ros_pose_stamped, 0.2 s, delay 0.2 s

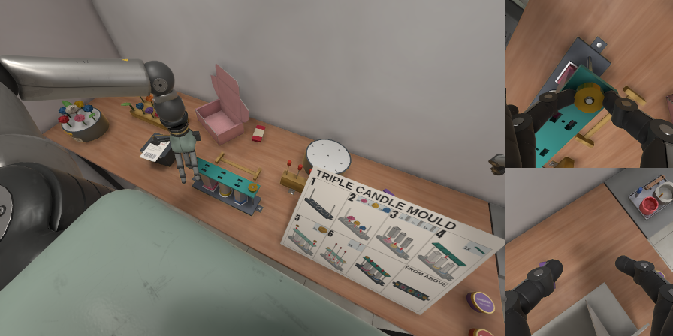R 602 -376 1133, 48 -33 -81, -49 -87 6, 52, tips 0 -36 145, 23 103 129, 0 34 146, -23 103 129. L 392 433 937, 0 -1 -100, 82 57 -1, 23, tips 0 22 144, 23 -87 141, 0 -19 146, -23 -81 144. Base. Head 29 56. Camera 117 35 1531, 49 27 -83, 48 -88 0
right_pose: {position: {x: 0.6015, y: -0.3762, z: 1.1331}, orientation: {x: 0.922, y: -0.235, z: 0.290, w: 0.107}}
right_gripper: {position: 0.0523}
right_thumb: {thumb_x: 0.0000, thumb_y: -0.0358, thumb_z: 0.1450}
right_index: {index_x: 0.0230, index_y: 0.1025, index_z: 0.1293}
right_middle: {middle_x: 0.0000, middle_y: 0.0343, middle_z: 0.1463}
right_ring: {ring_x: -0.0230, ring_y: 0.1025, ring_z: 0.1293}
left_pose: {position: {x: 0.3924, y: 0.4327, z: 0.9374}, orientation: {x: 0.463, y: 0.886, z: -0.005, w: 0.002}}
left_gripper: {position: 0.0235}
left_thumb: {thumb_x: 0.0000, thumb_y: 0.0219, thumb_z: 0.1440}
left_index: {index_x: 0.0230, index_y: -0.0869, index_z: 0.1414}
left_middle: {middle_x: 0.0000, middle_y: -0.0193, middle_z: 0.1458}
left_ring: {ring_x: -0.0230, ring_y: -0.0812, ring_z: 0.1442}
base: {forward: 0.0000, left: 0.0000, turn_left: 0.000}
head: {pan: 0.501, tilt: 0.980}

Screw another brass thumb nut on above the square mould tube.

right_pose: {position: {x: 0.6015, y: -0.3764, z: 1.1330}, orientation: {x: 0.922, y: -0.235, z: 0.290, w: 0.106}}
right_gripper: {position: 0.0530}
right_thumb: {thumb_x: 0.0000, thumb_y: -0.0357, thumb_z: 0.1451}
right_index: {index_x: 0.0230, index_y: 0.1017, index_z: 0.1294}
right_middle: {middle_x: 0.0000, middle_y: 0.0344, middle_z: 0.1462}
right_ring: {ring_x: -0.0230, ring_y: 0.1017, ring_z: 0.1294}
left_pose: {position: {x: 0.3919, y: 0.4324, z: 0.9374}, orientation: {x: 0.677, y: 0.736, z: -0.002, w: 0.003}}
left_gripper: {position: 0.0082}
left_thumb: {thumb_x: 0.0000, thumb_y: -0.0071, thumb_z: 0.1289}
left_index: {index_x: 0.0230, index_y: -0.0885, index_z: 0.1404}
left_middle: {middle_x: 0.0000, middle_y: 0.0247, middle_z: 0.1187}
left_ring: {ring_x: -0.0230, ring_y: -0.0802, ring_z: 0.1441}
base: {forward: -0.0002, left: 0.0000, turn_left: 0.000}
head: {pan: 0.500, tilt: 0.980}
